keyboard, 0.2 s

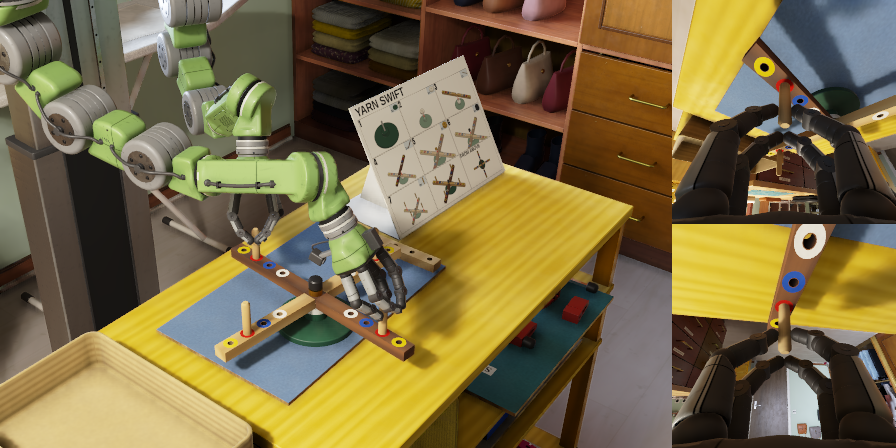R 92 856 1126, 51 82 -26, 46 0 89, 12, tips 18 -13 146, 18 15 146, -18 7 146, -18 -7 146. L -146 858 1342, 2 91 -42, 100 0 5, 12, tips 18 14 146, 18 -14 146, -18 -7 146, -18 6 146. Base. Camera 987, 0 53 85, 100 -1 0

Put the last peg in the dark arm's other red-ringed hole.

R> r2 z2 thumb 0 -2 -1 index 0 2 -1 middle 0 2 0 ring 0 -2 0 L> r1 z2 thumb 0 2 -1 index 0 -2 -1 middle 0 -2 0 ring 0 2 0
